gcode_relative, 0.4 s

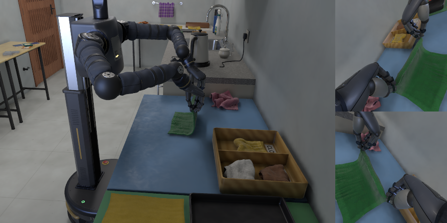R 530 -198 146, 0 0 -100, 87 50 0, 0, tips 15 40 125, 21 53 126, 4 50 126, -12 47 122, -28 49 110. L 531 14 145, 0 0 -100, -86 51 0, 0, tips 16 -39 125, 20 -53 126, 4 -54 126, -13 -47 122, -28 -49 110. Base. Camera 558 -1333 670, -11 89 -43, 99 14 2

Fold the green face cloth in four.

T1 G91 G1 X0.1 Y0.0 Z-2.3
T2 G91 G1 X0.0 Y0.2 Z-1.9
